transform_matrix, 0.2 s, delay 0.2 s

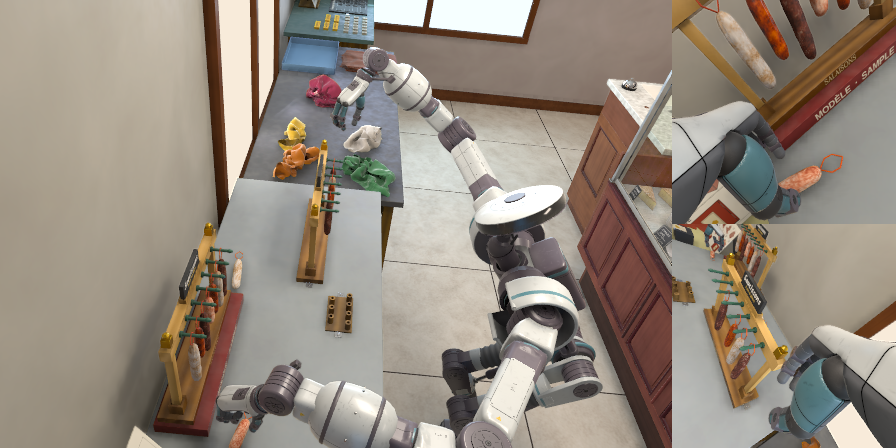R 655 -604 344, 1 0 -100, 77 64 0, 37, tips 22 29 153, 30 87 155, 6 86 154. L 866 497 71, 0 0 -100, -97 23 0, 31, tips 21 -22 153, 22 -94 155, 9 -54 92. Base. Camera 685 1245 1332, -1 -78 -62, -100 -5 8
right matrix: -0.641 0.768 0.006 0.655 0.768 0.641 -0.001 -0.604 -0.004 0.004 -1.000 0.344; gripper: 0.037; thumb: 0.022 0.029 0.153; index: 0.030 0.087 0.155; middle: 0.006 0.086 0.154
left matrix: -0.225 -0.974 0.003 0.866 -0.974 0.225 -0.003 0.497 0.002 -0.004 -1.000 0.071; gripper: 0.031; thumb: 0.021 -0.022 0.153; index: 0.022 -0.094 0.155; middle: 0.009 -0.054 0.092
base: 0.000 0.000 0.000

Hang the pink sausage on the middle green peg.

left matrix: -0.225 -0.974 0.003 0.865 -0.974 0.225 -0.003 0.496 0.002 -0.003 -1.000 0.037; gripper: 0.028; thumb: 0.021 -0.026 0.153; index: 0.022 -0.090 0.155; middle: 0.008 -0.054 0.092
